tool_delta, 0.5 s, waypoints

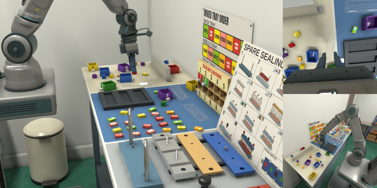R -49 475 1560, 8 100 2, 20 0 -98, 25. Base. Camera 558, -1 36 93, 100 3 0

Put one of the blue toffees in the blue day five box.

R385351510500490503503 B500500500
